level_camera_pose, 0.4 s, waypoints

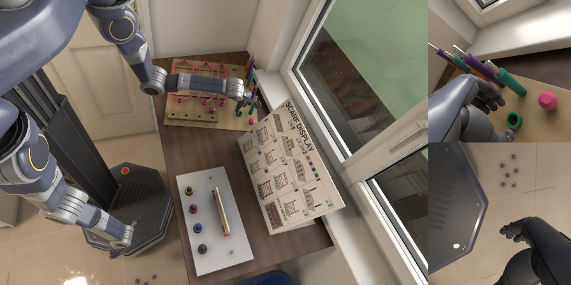R -326 1192 184, -76 58 29, 41 78 -48, 96, tips 15 -12 123, 21 106 124, 4 106 125, -13 107 122, -28 104 102. L 226 855 714, 0 100 0, -57 0 -82, 38, tips 15 -20 124, 21 -73 125, 4 -73 125, -12 -74 122, -28 -76 109. Base. Camera 1656, 10 85 52, 99 -12 0
R418798296424558529541578452096t500500500i500500500m500500500r500500500l500500500 L557714429500600500443500418038t500500500i500500500m500500500r500500500l500500500 B500500500

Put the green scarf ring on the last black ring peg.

L557723428500600500443500418037
